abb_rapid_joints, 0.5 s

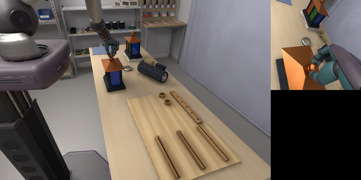R joints -46 48 20 112 40 -21 -46, 287 448 222, 0 0 -100, 53 85 0, 19, tips 15 29 124, 23 63 125, 7 63 125, -10 43 56, -22 42 50. Torso joints 842. Base. Camera 367 -487 578, 7 82 -56, 100 -8 1
MoveAbsJ [-45.8,47.8,20.2,111.8,39.8,-20.6,-45.6], vmax, fine, tool0;
g_MoveTo 19.4;
Set_thumb [15.3,28.6,123.9];
Set_index [23.1,63.3,125.0];
Set_middle [6.6,62.7,125.1];
Set_ring [-10.2,42.9,56.1];
Set_little [-22.0,41.8,50.5];
Set_torso [842.4];
Set_base [0.0,0.0,0.0];

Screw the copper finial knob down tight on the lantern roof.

MoveAbsJ [-60.1,47.8,13.6,107.9,80.6,-33.7,-46.4], vmax, fine, tool0;
g_MoveTo 4.8;
Set_thumb [19.8,62.1,109.1];
Set_index [21.0,46.5,118.7];
Set_middle [5.4,44.7,116.2];
Set_ring [-10.7,42.4,55.7];
Set_little [-21.3,41.0,51.2];
Set_base [-0.1,0.0,0.0];
